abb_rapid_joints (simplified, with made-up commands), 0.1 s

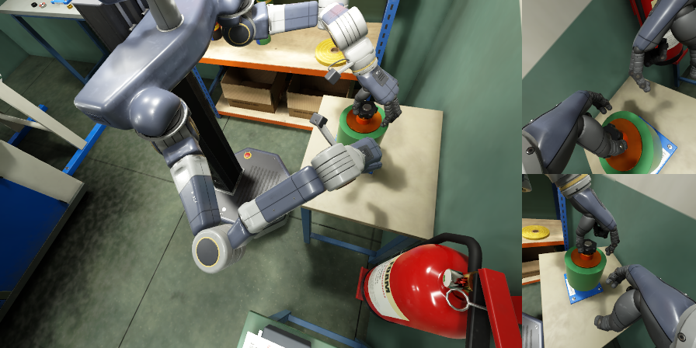R joints 42 78 -64 88 95 -78 4, 502 -91 233, -24 24 -94, 71 71 0, 64, tips 15 7 125, 24 87 126, 6 86 126, -10 40 66, -21 39 59. L joints 27 83 -66 97 58 -89 44, 529 50 241, 0 0 -100, -95 31 0, 64, tips 22 -7 125, 23 -86 125, 6 -86 125, -10 -40 66, -21 -39 59. Torso joints 467. Base. Camera 497 -449 835, -30 36 -88, 92 35 -17
T_ROB_R: MoveAbsJ [42.2,77.7,-64.3,88.4,94.7,-77.5,3.9], v10, fine, tool0;
T_ROB_R: g_MoveTo 64.4;
T_ROB_R: Set_thumb [15.1,7.0,124.6];
T_ROB_R: Set_index [23.9,86.5,125.5];
T_ROB_R: Set_middle [6.4,86.2,125.8];
T_ROB_R: Set_ring [-9.9,39.9,66.0];
T_ROB_R: Set_little [-21.1,39.0,59.5];
T_ROB_L: MoveAbsJ [26.6,83.0,-65.6,96.6,58.2,-88.8,43.6], v10, fine, tool0;
T_ROB_L: g_MoveTo 64.3;
T_ROB_L: Set_thumb [22.5,-6.7,124.6];
T_ROB_L: Set_index [23.3,-86.1,125.0];
T_ROB_L: Set_middle [6.4,-85.9,124.9];
T_ROB_L: Set_ring [-9.7,-40.3,65.6];
T_ROB_L: Set_little [-21.2,-39.0,59.4];
Set_torso [466.5];
Set_base [0.0,0.0,0.0];

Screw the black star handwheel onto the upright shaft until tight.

T_ROB_R: MoveAbsJ [42.2,77.7,-64.3,88.3,94.7,-77.6,3.9], v10, fine, tool0;
T_ROB_R: g_MoveTo 64.9;
T_ROB_R: Set_thumb [15.2,7.1,124.6];
T_ROB_R: Set_index [23.8,86.7,125.5];
T_ROB_R: Set_middle [6.5,86.4,125.9];
T_ROB_R: Set_ring [-10.0,40.0,65.6];
T_ROB_R: Set_little [-20.8,39.0,59.5];
T_ROB_L: MoveAbsJ [29.7,82.9,-65.6,97.8,59.4,-88.5,42.3], v150, fine, tool0;
T_ROB_L: g_MoveTo 69.1;
T_ROB_L: Set_thumb [15.5,-1.8,123.6];
T_ROB_L: Set_index [23.2,-86.3,125.0];
T_ROB_L: Set_middle [6.3,-85.8,124.8];
T_ROB_L: Set_ring [-9.8,-39.9,65.0];
T_ROB_L: Set_little [-20.9,-38.9,59.5];
Set_base [0.2,0.1,0.0];
